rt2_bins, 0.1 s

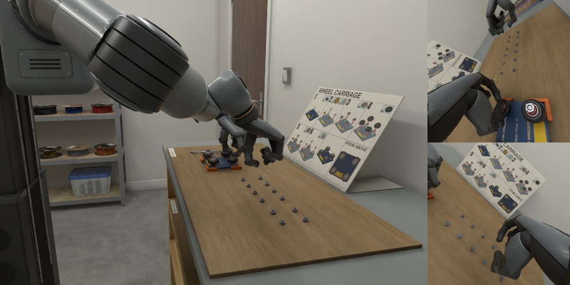R 509 -110 999, 0 0 -100, 98 19 0, 8, tips 17 29 108, 25 64 109, 6 43 75, -13 40 66. L 504 162 950, 1 2 -100, -61 79 1, 1, tips 16 -34 107, 25 -57 109, 6 -45 64, -13 -42 57. Base. Camera 243 -835 1243, 19 95 -23, 98 -19 0

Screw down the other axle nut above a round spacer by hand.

0 128 128 128 128 128 128 232 128 128 128 128 128 128 128 128 128 128 128 128 128 127 128 129 127 88 255 128 128 128 128 128 128 128 128 128 128 128 128 128 128 128
